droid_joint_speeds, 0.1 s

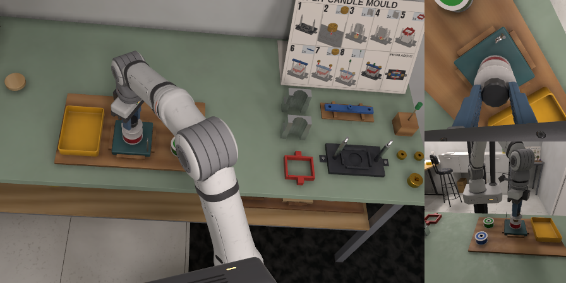R joints -21 32 88 1 60 -31, 601 226 915, 0 1 -100, -78 62 0, 33. Torso joints 399. Camera -159 242 2084, 49 -17 -85, -15 -98 11

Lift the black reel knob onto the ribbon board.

[0.00, 0.01, -0.01, -0.01, 0.02, -1.92, 1.00, 0.000]
